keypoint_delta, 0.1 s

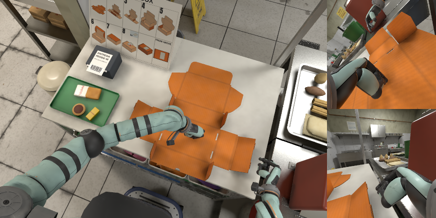R 351 910 160, -27 61 74, 88 -15 45, 0, tips 18 37 68, 15 40 104, 5 37 62. L 112 965 266, 1 100 0, -100 1 8, 0, tips 18 -37 67, 15 -37 103, 5 -37 62. Base. Camera 978, -2 93 38, 100 2 0

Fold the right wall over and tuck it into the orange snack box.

R496528500502500501502500500t500500500i500500500m500499500 L498510499498499501498499501t500500500i499495501m500501500 B500500500
